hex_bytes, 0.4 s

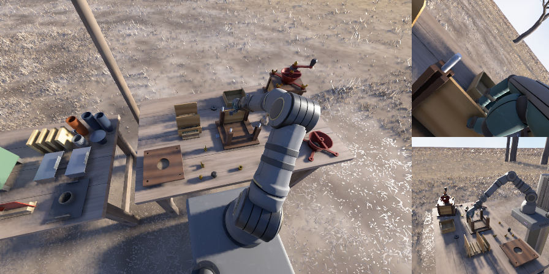R 165 634 639, 2 99 14, -18 -14 97, 2, tips 12 32 104, 18 46 105, 5 47 105. Base. Head -11 54. Camera 1526, 0 81 58, 100 0 0

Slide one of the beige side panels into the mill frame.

7F68007E7800800800EF07EA76C82D80A85981581184881C800800800800800
